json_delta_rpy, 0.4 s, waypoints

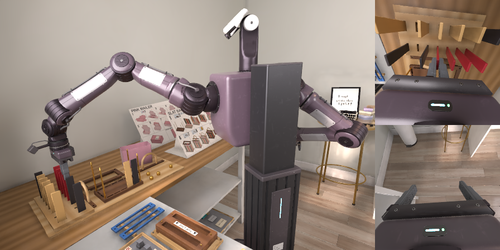R 322 -477 -5, 40 -55 -73, -81 -59 0, 110. L 192 742 130, 0 0 -100, 88 47 0, 6. Base. Camera -721 499 542, 92 -28 -27, -31 -95 -6

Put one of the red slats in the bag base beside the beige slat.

{"right": {"position": {"x": -0.1, "y": 0.0, "z": 0.2}, "rotation": {"roll": 0.1, "pitch": 0.0, "yaw": 0.0}}, "left": {"position": {"x": 0.1, "y": -0.9, "z": 6.8}, "rotation": {"roll": 0.1, "pitch": -0.1, "yaw": 0.0}, "grip": 0.00}, "base": {"forward": 0.1, "left": 0.0, "turn_left": 0.0}}
